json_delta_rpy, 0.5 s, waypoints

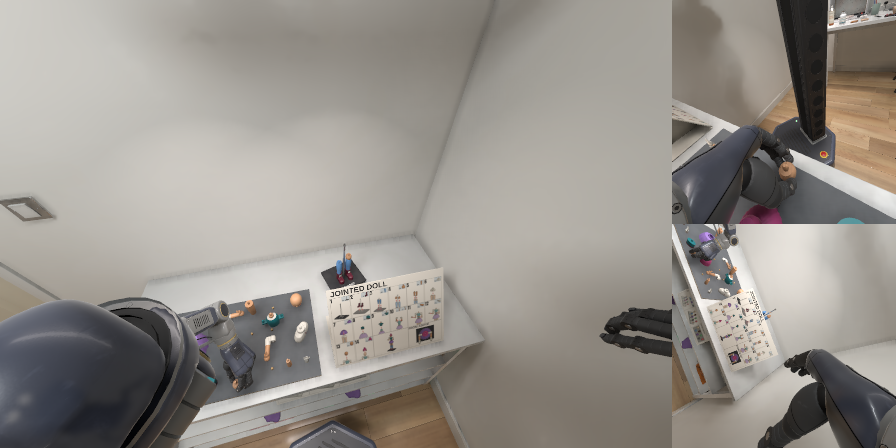R 358 -363 555, 30 -17 -94, 51 86 0, 96, tips 15 -12 123, 21 106 124, 4 106 125, -13 107 122, -28 104 102. L 166 391 56, -37 5 -93, 12 99 0, 19, tips 15 -30 124, 25 -63 126, 7 -65 125, -10 -40 59, -21 -40 54. Base. Camera 109 30 910, 69 27 -68, 36 -93 0

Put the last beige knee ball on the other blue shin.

{"right": {"position": {"x": 0.9, "y": 0.0, "z": -0.2}}, "left": {"position": {"x": 29.4, "y": -8.3, "z": 11.1}, "rotation": {"roll": -0.3, "pitch": 0.1, "yaw": 1.8}, "grip": 0.05, "thumb": {"thumb_x": 2.0, "thumb_y": -13.9, "thumb_z": -4.1}, "index": {"index_x": -1.5, "index_y": 6.8, "index_z": -2.1}, "middle": {"middle_x": -0.3, "middle_y": 7.0, "middle_z": -2.4}, "ring": {"ring_x": 0.0, "ring_y": -1.3, "ring_z": -2.6}, "little": {"little_x": -0.3, "little_y": -1.8, "little_z": -3.1}}, "base": {"forward": -0.1, "left": -0.1, "turn_left": 0.0}}
